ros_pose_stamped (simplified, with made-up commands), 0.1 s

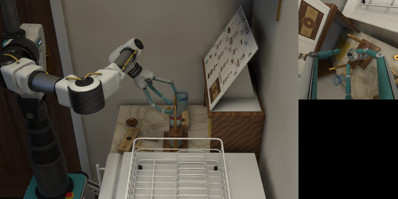R 617 -62 227, 67 0 -74, -74 1 -67, 60, tips 0 -37 200, 31 18 200, -31 18 200. Base. Camera 648 -1399 1134, -8 83 -55, 100 6 -4
pose: {position: {x: 0.6171, y: -0.0623, z: 0.2267}, orientation: {x: -0.659, y: 0.662, z: -0.252, w: 0.255}}
gripper: {position: 0.0597}
thumb: {thumb_x: 0.0000, thumb_y: -0.0367, thumb_z: 0.1997}
index: {index_x: 0.0308, index_y: 0.0180, index_z: 0.1998}
middle: {middle_x: -0.0314, middle_y: 0.0180, middle_z: 0.1995}
base: {forward: 0.0000, left: 0.0000, turn_left: 0.000}

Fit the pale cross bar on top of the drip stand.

pose: {position: {x: 0.5723, y: -0.0593, z: 0.2318}, orientation: {x: -0.649, y: 0.669, z: -0.257, w: 0.255}}
gripper: {position: 0.0895}
thumb: {thumb_x: 0.0000, thumb_y: -0.0538, thumb_z: 0.1997}
index: {index_x: 0.0458, index_y: 0.0270, index_z: 0.1998}
middle: {middle_x: -0.0464, middle_y: 0.0270, middle_z: 0.1995}
base: {forward: -0.0001, left: -0.0001, turn_left: 0.000}
